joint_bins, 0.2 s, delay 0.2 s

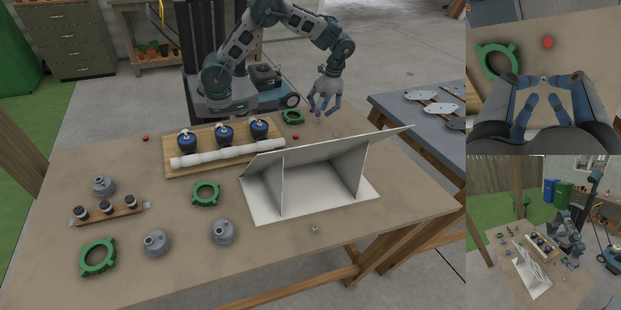R joints 4 -78 30 92 0 59 37, 342 394 66, 0 0 -100, 79 61 -1, 34, tips 0 -26 158, 26 0 157, 0 27 158, -26 0 157. Torso joints 584. Base. Camera 1035 -173 647, -67 18 -72, 27 96 -1

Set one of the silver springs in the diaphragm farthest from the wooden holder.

128 128 132 129 128 123 128 42 128 131 127 124 128 127 128 123 127 132 128 126 128 128 128 128
